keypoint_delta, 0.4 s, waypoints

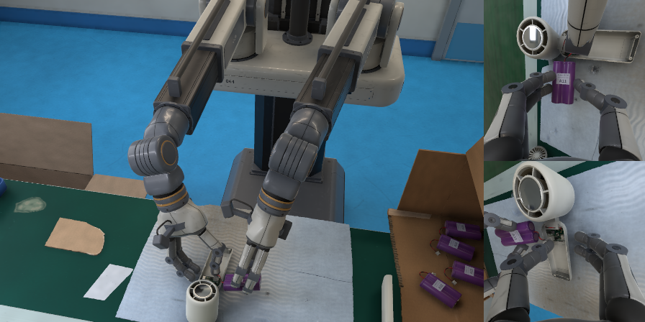R -79 717 461, 31 88 -35, -90 39 19, 30, tips 0 -24 145, 12 23 147, -12 23 147. L 0 694 432, -33 87 -36, 15 42 89, 28, tips 0 22 145, 12 -21 146, -12 -25 146. Camera 1503, 0 68 73, 100 1 0

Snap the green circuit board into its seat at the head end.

R501506499483510505510496500t500507499i500500500m500500500 L500500499498494488502507514t500488496i500505499m500514495
